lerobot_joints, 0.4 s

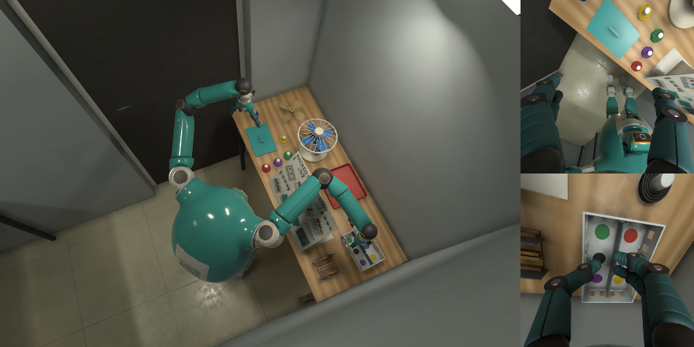R joints 123 34 118 106 83 69 89, 327 -595 92, 8 -7 -99, 94 -33 10, 16, tips 0 -17 145, 12 16 146, -12 16 147. L joints 121 61 -60 88 -70 115 -29, 478 167 347, 0 -1 -100, 0 -100 1, 126, tips 0 75 145, 12 -74 147, -12 -74 147. Torso joints 434. Base. Camera -226 -357 1681, 34 21 -92, 55 -84 1
{"right_j1.pos": 123.4, "right_j2.pos": 33.9, "right_j3.pos": 117.9, "right_j4.pos": 105.8, "right_j5.pos": 83.0, "right_j6.pos": 68.6, "right_j7.pos": 88.8, "right_grip.pos": 13, "right_thumb_x.pos": 0.0, "right_thumb_y.pos": -17.2, "right_thumb_z.pos": 145.1, "right_index_x.pos": 11.5, "right_index_y.pos": 15.9, "right_index_z.pos": 146.5, "right_middle_x.pos": -11.5, "right_middle_y.pos": 15.9, "right_middle_z.pos": 146.7, "left_j1.pos": 121.2, "left_j2.pos": 60.9, "left_j3.pos": -59.7, "left_j4.pos": 87.7, "left_j5.pos": -69.7, "left_j6.pos": 114.9, "left_j7.pos": -28.8, "left_grip.pos": 100, "left_thumb_x.pos": 0.0, "left_thumb_y.pos": 75.1, "left_thumb_z.pos": 145.4, "left_index_x.pos": 11.5, "left_index_y.pos": -74.1, "left_index_z.pos": 146.5, "left_middle_x.pos": -11.5, "left_middle_y.pos": -74.1, "left_middle_z.pos": 146.5, "t1.pos": 434.5, "forward.pos": 0.0, "left.pos": 0.0, "turn_left.pos": 0.0}

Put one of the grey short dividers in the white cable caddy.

{"right_j1.pos": 127.9, "right_j2.pos": 39.5, "right_j3.pos": 115.1, "right_j4.pos": 117.9, "right_j5.pos": 81.9, "right_j6.pos": 68.5, "right_j7.pos": 43.8, "right_grip.pos": 13, "right_thumb_x.pos": 0.0, "right_thumb_y.pos": -16.6, "right_thumb_z.pos": 145.1, "right_index_x.pos": 11.5, "right_index_y.pos": 16.0, "right_index_z.pos": 146.4, "right_middle_x.pos": -11.5, "right_middle_y.pos": 16.0, "right_middle_z.pos": 146.6, "left_j1.pos": 121.0, "left_j2.pos": 60.9, "left_j3.pos": -59.7, "left_j4.pos": 87.7, "left_j5.pos": -69.7, "left_j6.pos": 114.9, "left_j7.pos": -28.9, "left_grip.pos": 100, "left_thumb_x.pos": 0.0, "left_thumb_y.pos": 75.1, "left_thumb_z.pos": 145.4, "left_index_x.pos": 11.5, "left_index_y.pos": -74.1, "left_index_z.pos": 146.5, "left_middle_x.pos": -11.5, "left_middle_y.pos": -74.1, "left_middle_z.pos": 146.5, "t1.pos": 434.6, "forward.pos": -0.1, "left.pos": -0.1, "turn_left.pos": 0.0}
